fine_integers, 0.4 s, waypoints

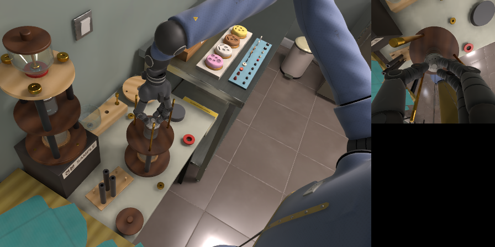R 702 5 1017, -7 3 -100, -34 -94 0, 19, tips 0 -21 177, 15 20 178, -15 20 178. Camera 298 517 1816, 29 -56 -77, -75 -64 18
70166,526,101746,-30760,5407,1159,1865,0,-2132,17651,1517,1986,17811,-1517,1980,17803

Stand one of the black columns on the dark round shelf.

71256,1986,108872,-30391,7218,1110,2828,0,-2612,17651,1517,2468,17811,-1517,2473,17802
